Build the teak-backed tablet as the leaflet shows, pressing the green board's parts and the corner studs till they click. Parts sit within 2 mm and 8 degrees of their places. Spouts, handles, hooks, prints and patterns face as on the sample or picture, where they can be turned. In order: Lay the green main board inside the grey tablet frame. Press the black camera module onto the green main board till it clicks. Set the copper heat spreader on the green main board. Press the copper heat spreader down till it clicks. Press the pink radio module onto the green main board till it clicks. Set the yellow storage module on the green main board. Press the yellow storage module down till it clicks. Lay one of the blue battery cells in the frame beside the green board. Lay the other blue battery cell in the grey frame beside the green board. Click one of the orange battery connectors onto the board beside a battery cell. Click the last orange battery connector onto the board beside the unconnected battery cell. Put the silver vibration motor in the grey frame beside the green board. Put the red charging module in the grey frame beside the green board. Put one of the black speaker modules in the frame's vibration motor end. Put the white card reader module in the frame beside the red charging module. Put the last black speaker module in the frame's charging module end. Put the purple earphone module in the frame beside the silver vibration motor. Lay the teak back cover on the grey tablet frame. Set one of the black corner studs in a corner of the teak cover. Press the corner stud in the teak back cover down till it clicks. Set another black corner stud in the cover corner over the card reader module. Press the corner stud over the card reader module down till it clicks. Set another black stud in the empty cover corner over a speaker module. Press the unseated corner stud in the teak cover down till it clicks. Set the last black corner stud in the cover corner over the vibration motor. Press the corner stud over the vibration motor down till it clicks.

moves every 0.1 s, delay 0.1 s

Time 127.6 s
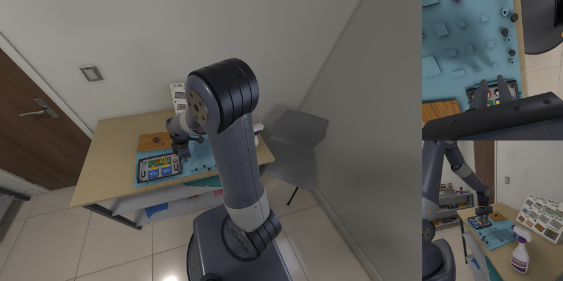C551 R474653354500600500534500406022e507532307

R548502522500493500500
R548503522501492499500
R547504521501493499500
R542505519500494499500
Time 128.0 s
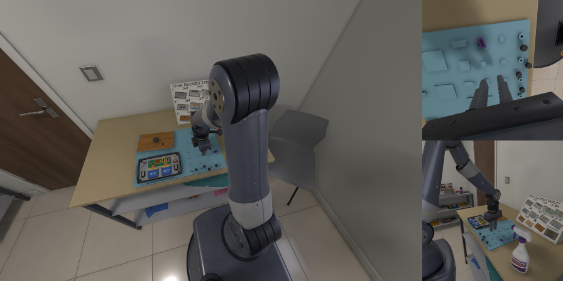C551 R495654364500600500544500410022e515532311

R536505517500494500500
R526504512500496500500
R516502507501498499500
R508501503
